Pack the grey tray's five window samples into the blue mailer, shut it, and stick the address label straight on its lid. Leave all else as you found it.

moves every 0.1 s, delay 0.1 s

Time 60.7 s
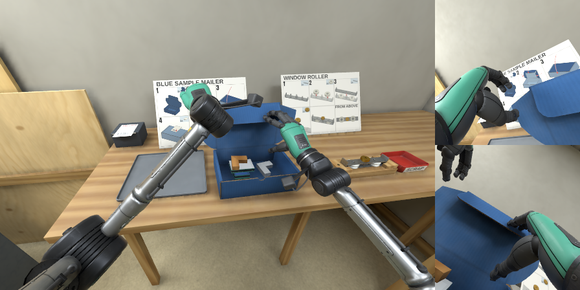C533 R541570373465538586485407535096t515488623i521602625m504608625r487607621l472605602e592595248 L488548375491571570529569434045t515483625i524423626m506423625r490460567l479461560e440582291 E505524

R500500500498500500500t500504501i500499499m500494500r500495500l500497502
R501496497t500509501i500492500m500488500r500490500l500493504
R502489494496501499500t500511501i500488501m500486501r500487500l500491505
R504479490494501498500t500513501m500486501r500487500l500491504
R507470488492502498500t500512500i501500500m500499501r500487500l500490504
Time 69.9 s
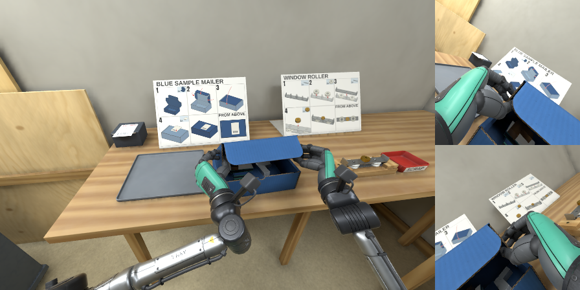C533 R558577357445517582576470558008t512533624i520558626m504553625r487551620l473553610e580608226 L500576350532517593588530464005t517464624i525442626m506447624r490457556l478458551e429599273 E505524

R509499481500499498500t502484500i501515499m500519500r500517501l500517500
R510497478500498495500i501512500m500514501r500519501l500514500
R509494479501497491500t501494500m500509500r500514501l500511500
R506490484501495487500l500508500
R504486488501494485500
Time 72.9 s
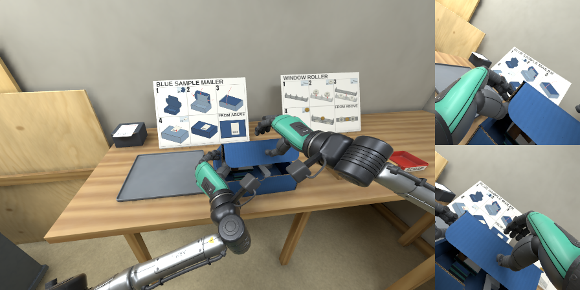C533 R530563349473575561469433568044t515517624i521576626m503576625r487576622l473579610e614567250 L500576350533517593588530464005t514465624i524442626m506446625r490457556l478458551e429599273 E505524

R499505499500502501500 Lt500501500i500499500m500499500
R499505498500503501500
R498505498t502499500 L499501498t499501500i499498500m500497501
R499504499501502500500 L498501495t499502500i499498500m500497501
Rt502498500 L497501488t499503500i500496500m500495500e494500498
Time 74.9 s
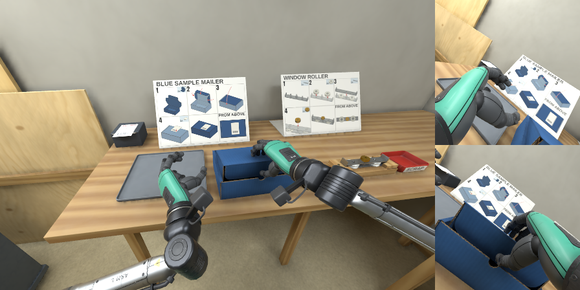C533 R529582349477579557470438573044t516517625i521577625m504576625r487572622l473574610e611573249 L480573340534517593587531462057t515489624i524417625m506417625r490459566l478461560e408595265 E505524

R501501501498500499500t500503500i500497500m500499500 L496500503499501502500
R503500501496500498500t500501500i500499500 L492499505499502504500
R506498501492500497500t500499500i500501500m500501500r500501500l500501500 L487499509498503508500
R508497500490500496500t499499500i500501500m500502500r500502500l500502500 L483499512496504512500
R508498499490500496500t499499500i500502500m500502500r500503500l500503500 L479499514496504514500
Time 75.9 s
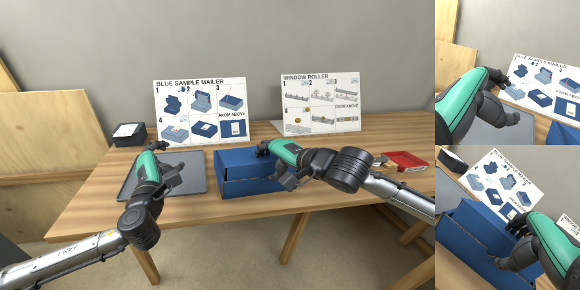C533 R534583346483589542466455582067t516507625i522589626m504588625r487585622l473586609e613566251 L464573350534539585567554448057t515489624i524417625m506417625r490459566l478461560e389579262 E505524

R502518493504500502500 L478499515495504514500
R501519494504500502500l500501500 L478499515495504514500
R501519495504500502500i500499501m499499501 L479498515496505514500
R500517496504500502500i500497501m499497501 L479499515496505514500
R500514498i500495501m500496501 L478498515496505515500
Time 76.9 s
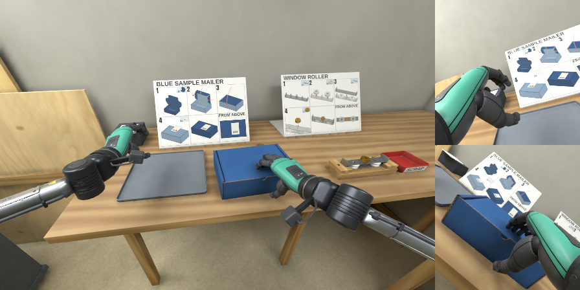C533 R535593343480584551468446578073t515503625i521591625m504591625r487591622l473592608e615572242 L438573368519568571521568430057t515489624i524417625m506417625r490459566l478461560e375555255 E505524

R509469506500496500500i500499500m501500500 L464499524497503509500
R516470514499493500500m500502500 L463499524498502508500
R523476523499491499500 L464500523498502507500
R527482529499489499500 L466500522498502506500
R530485531499489500500 L468499522499501505500
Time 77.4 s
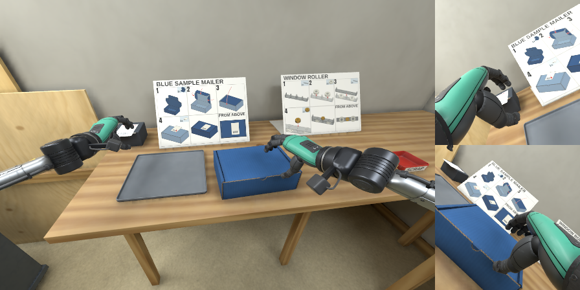C533 R543579350475585547459447574072t515503625i521589626m504590625r487591622l473592608e618561244 L419573381512573567506567426057t515489624i524417625m506417625r490459566l478461560e374552255 E505524

R530486531499489500500i500501500e495494515 L470499521499501505500
R529487531499489500500e490505520 L470500520499502505500
R529487532499488500500 L468500521499502505500
R527488531500488500500 L469500521499501505500
R521490523500491500500 L476498516499501505500
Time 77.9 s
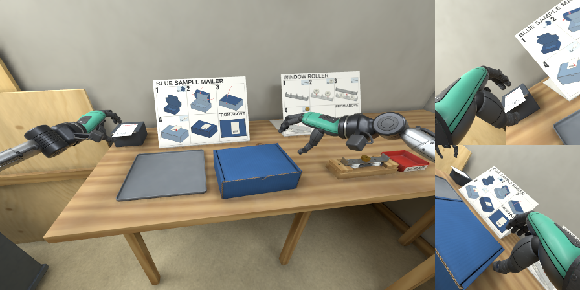C533 R559571367466586539444449565072t515503625i521590626m504590625r487591622l473592608e615558254 L401573392507576565498565424057t515489624i524417625m506417625r490459566l478461560e376551260 E505524

R514494514500495499500 L485499509
R507497506501498499500 L493498503
hold
R500500500500500500500 L500500500
R500500500
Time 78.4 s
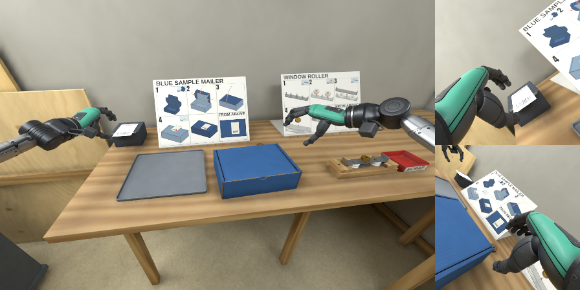C533 R564569372464586537439448560072t515503625i521590626m504590625r487591622l473592608e610559262 L396573396505577564495564424057t515489624i524417625m506417625r490459566l478461560e377549264 E505524

hold
L500502500t500496500i500504500m500504500
L500507503503500500500t500495500i500505500m500505500
L501514508507500500500t500495500i500505500m500505500
L502522515511500500500t500496500i500505500m500505500
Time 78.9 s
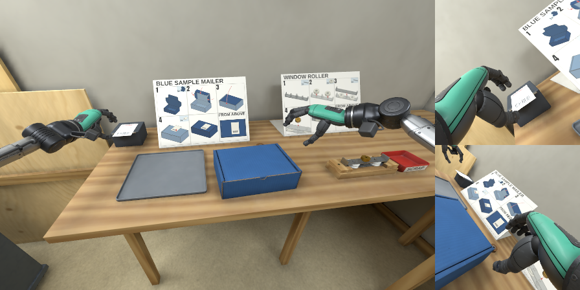C533 R564569372464586537439448560072t515503625i521590626m504590625r487591622l473592608e609559262 L396575397505575567495567426050t515486624i524421625m506420625r490459566l478461560e378550264 E505524

L501528519513499499500t500496500i500505500m500505500
L498528520513499499500t500496500i500505500m500505500
L497524519512499499500t500496500i500505500m500505500
L499514515508499500500t500496500i500505500m500505500
L500507509505499500500t500496500i500505500m500505500
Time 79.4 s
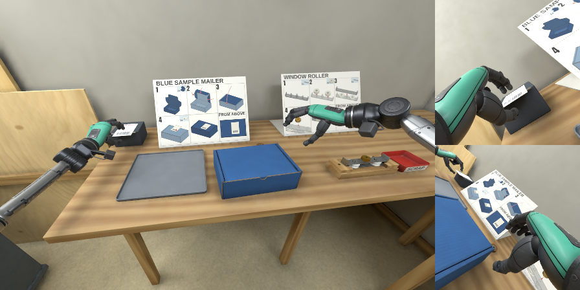C533 R564569372464586536439449560072t515503625i521590626m504590625r487591622l473592608e610559261 L396588407506559581496581441037t515480624i524428626m506428625r490459566l478461560e391574270 E505524

L501500504t500496500i500505500m500505500
Lt500496500i500505500m500505500
Lt500496500i500506500m500505500
L500499500t500496500i500506500m500505500
Lt500496500i500506500m500505500
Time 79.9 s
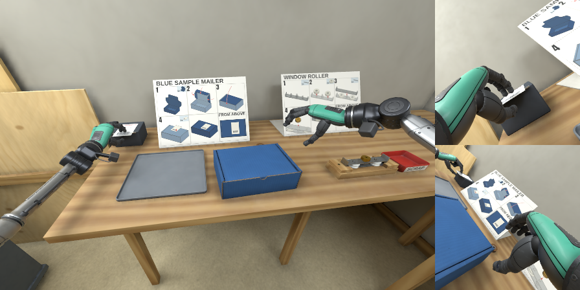C533 R564569372464586537439449560072t515503625i521590626m504590625r487591622l473592608e610559262 L397588409505556583496583444023t515474624i524437626m506436625r490459566l478461560e395577273 E505524

Lt500496500i500506500m500505500
Lt500496500i500506500m500505500
Lt500496500i500506500m500505500
Lt500495500i500506500m500505500
Lt500495500i500501499m500505500
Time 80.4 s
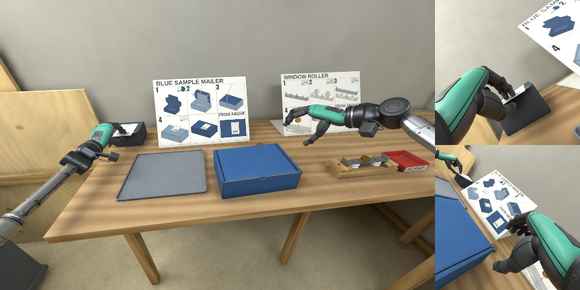C533 R564569372464586536439449560072t515503625i521590626m504590625r487591622l473592608e610559262 L396588409505556583497583444009t515469624i524445626m506444625r490459566l478461560e395577273 E505524

Lt500495500m500505500
Lt500495500m500501500
Lt499495500
Lt500497499m500503498
Lt500492497i499503499m499507497r500500498l501500499
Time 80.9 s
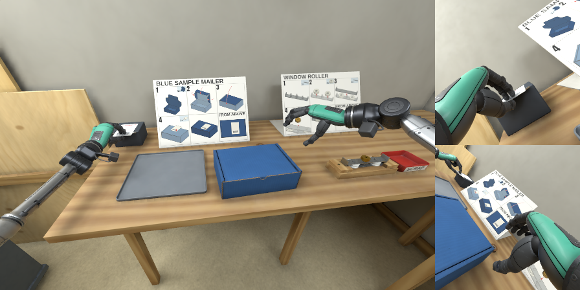C533 R564569372464586537439448560072t515503625i521590626m504590625r487591622l473592608e610559262 L396588409505556583497583444004t515464625i524445625m507444626r490459566l478461560e395577273 E505524

Lr500500497l501500497
L500501501
Lr500500497
Ri500498500m500497501r500497500l500497501 L500502501t501494498i499503499m500507497r500500497l500499498
Rt500503500i500496500m500495501r500495500l500495501 L500498501499500500500t501493498i499504499
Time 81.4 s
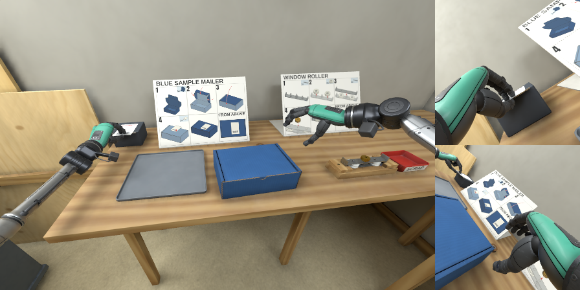C533 R564569372464586537439448560072t515503625i521590626m504590625r487591622l473591608e609559262 L396588409505556583496583444001t515462624i523446625m506445626r490460563l479461557e395577273 E505524

R499501501m500495500r500495500l499495501 L500493500498500500500t501492498m500508497r500500497l500499498
R499501500500499500500i500496500m500495500r500495500l499498500 L500482496497500500500t501491497i499504498l500499498
R499501500t500503500i500496500m500495500r500495500l499501499 L500472491495500500500t501490497i499505498m499507497r500499497l500499498
R499500499500499500500i500496500m500495500r500495500l499503498 L501462483494500500500t501488496i499506498m499507497l500499498
R498499499500499500500t500503500i500496500m500495500r500495500l499504498 L502459475494500501500t501489496r500499498l500499498
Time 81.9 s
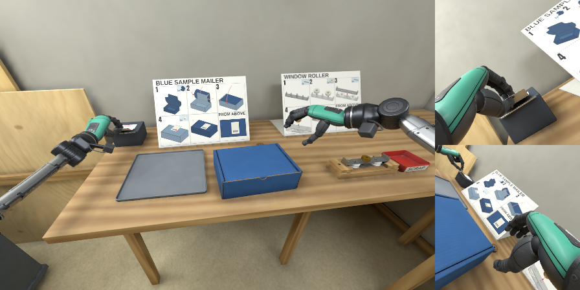C533 R563570372463586536438449560061t515506625i521584626m504582626r487583622l473582611e609559261 L396579407505560580497580440000t515459623i523447624m506449625r490459559l478459553e390571271 E505524

R498500499500498500500t500503500i500495500m500494500r500495500l499504498 L506465467494500500500r500499498l500499498
R499501500t500503500i500495500m500495500r500495500l499508498 L511473461495500500500
R499502501500499500500t500503500i500495500m500494500r500495500 L518483457496499500500
R499501501500499500500t500504500i500495500m500494500r500495500 L523490455r499499499
R499501500500499500500i500494500m500494500r500495500 L530495457500499500500e487473472
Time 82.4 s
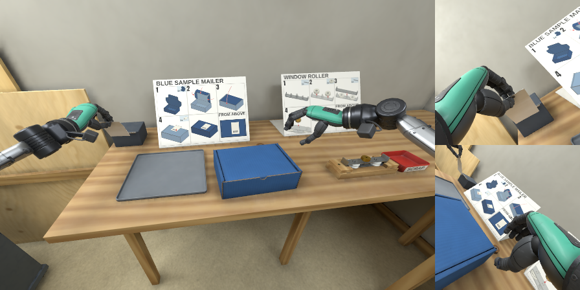C533 R562571373462586535437449558049t516511625i521577626m504573626r487575622l472589609e608559263 L402564387503567574498574433000t515459623i523448625m506449625r490458557l478458551e375555256 E505524

R499500500500499500500t499504500i500494500m500494500r500495500 L536497460501499500500e491471479
R499501500500499500500t499505500i500494500m500494500r500495500 L541498466502499499500
R498501501500498500500t500505500i500494500m500494500r500495500 L545500473502499499500
Rt500505500i500494500m500494500r500495500 L548500480502499499500
R499501501500499500500t500506500i500494500m500494500r500495500 L550501486502500499500
